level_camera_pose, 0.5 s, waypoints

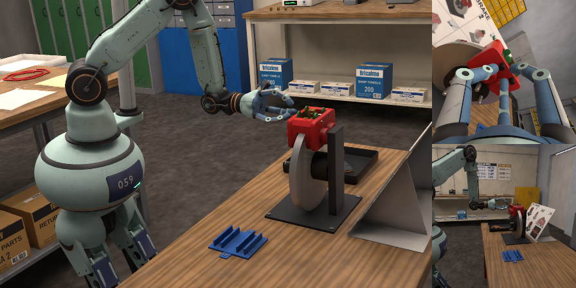R 163 462 1411, 83 4 -56, -47 -50 -73, 24, tips 0 -20 146, 17 10 146, -18 11 146. Base. Camera 749, -3 36 93, 100 10 0
R541616603583504444453450427024t500500500i500500500m500500500 B500500500

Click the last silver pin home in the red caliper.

R527605604577535447465453419050t500487501i512507501m489506501 B499500500
